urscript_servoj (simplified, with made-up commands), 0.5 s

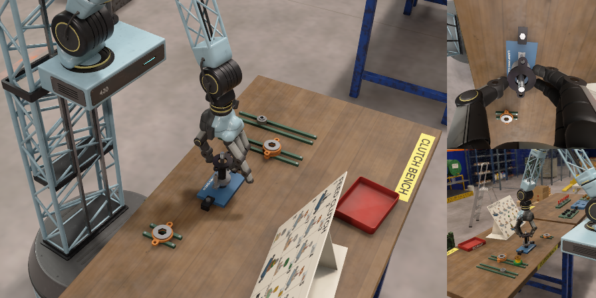R joints -4 27 -5 128 6 24 -14, 562 -7 115, 2 0 -100, 99 13 2, 49, tips 0 -37 175, 30 29 178, 0 35 178, -30 103 173. Torso joints 606. Base. Camera 1298 -1072 1256, -43 63 -65, 82 58 1
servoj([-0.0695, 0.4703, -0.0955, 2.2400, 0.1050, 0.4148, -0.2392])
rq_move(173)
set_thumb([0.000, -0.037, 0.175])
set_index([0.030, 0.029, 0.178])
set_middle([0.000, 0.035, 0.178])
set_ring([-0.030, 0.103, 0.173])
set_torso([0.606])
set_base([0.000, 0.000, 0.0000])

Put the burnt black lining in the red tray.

servoj([-0.0819, 0.3927, -0.0827, 2.1725, 0.0604, 0.5574, -0.2843])
rq_move(197)
set_thumb([0.000, -0.026, 0.173])
set_index([0.030, 0.021, 0.176])
set_middle([0.000, 0.025, 0.176])
set_ring([-0.030, 0.095, 0.176])
set_base([0.000, 0.000, 0.0001])
